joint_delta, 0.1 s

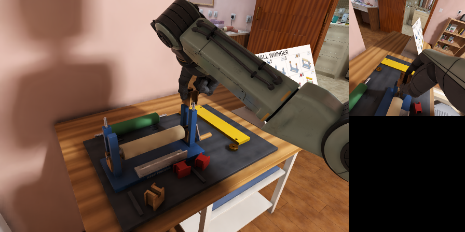R joints -17 20 95 -43 -103 102, 674 21 208, 37 0 -93, -3 -100 -1, 14, tips 19 31 149, 21 75 150, 8 54 76, -13 51 68. Torso joints 768. Base. Camera 219 388 474, 71 -48 -51, -55 -84 2

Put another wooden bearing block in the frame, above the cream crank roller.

R500496496502508505486t502519495i503481494m500500500r500499500 B500500500
